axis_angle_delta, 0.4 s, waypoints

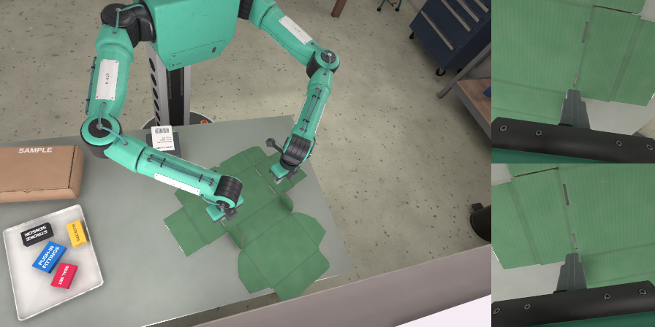R 715 -211 83, 0 5 -100, -7 100 5, 0. L 696 41 85, 2 -6 -100, -7 100 -6, 0. Base. Camera 976 -491 1058, -35 40 -85, 54 82 17

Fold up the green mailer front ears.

right position: -12.1 -10.0 -2.3; rotation: -1.00 -0.03 0.00 10.1; gripper: 0.0
left position: -13.3 8.1 -2.4; rotation: 0.99 0.10 -0.01 10.2; gripper: 0.0
base: 0.0 0.0 0.0
